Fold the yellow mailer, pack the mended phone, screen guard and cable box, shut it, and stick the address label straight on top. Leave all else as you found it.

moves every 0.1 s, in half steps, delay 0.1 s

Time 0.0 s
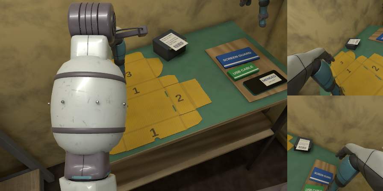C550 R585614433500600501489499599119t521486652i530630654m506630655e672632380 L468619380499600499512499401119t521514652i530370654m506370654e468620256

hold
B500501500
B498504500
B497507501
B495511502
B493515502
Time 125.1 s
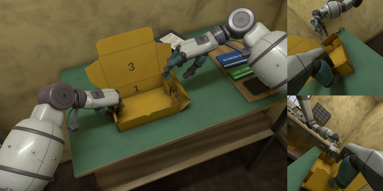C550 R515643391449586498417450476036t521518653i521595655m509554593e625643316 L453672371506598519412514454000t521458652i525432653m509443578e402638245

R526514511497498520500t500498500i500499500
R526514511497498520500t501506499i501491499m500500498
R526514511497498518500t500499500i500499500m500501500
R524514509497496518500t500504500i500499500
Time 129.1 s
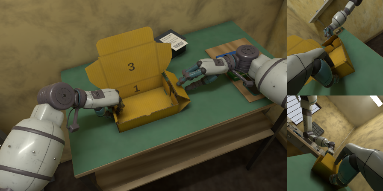C550 R521664393421560490444421475025t521526653i522589654m509555593e632641315 L454672371506598519412514454000t521458652i525431653m509443578e402638245

R464502491500500498500
R468492491504502486500i499500501
R466486491507504472500
R464484491509506458500
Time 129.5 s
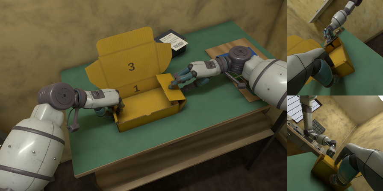C550 R514663391427568492436428474026t521526653i522590655m509555593e633639316 L454672371506598519412514454000t521458652i525431653m509443578e402638245

R460490487512508448500e533428543
R458492487512508446500e522418551
R460498487512508448500e506420554
R470506491512508446500t501501500i500500499
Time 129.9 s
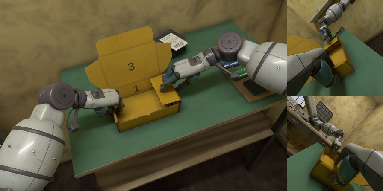C550 R507662389456590502413458474026t521526653i522590655m509555593e637624326 L454672371506598520412514454000t521458652i525431653m509443578e403638245

R478512493514508442500
R482514497514508440500
R484520497514506444500
R492520502512506452500t501507499i501494499m500500498
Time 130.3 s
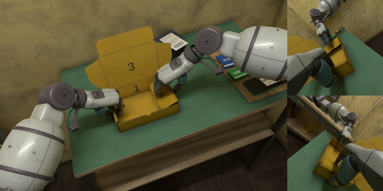C550 R504665388495599513403499477026t521526653i522590654m509555593e629609337 L454672371506598519412514454000t521458652i525431653m509443578e402639245

R496518502507508464500m500500497
R502514504505506478500m500500497
R504512504502504490500t500506499i500496500m500500497
R506510504500502500500t500506499i500495500
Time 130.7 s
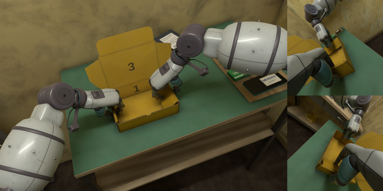C550 R505668388514598517403517481019t522530653i523586654m509555590e624604341 L454672371506598519412514454000t521458652i525431653m509443578e402639245

R506506504498502506500t500507499i500494500m500500498e514500494
R508506504498504508500t501507499i501493499m500500498
R508504504498504506500t501508499i501491498
R506506504498504504500t501508499i502490498
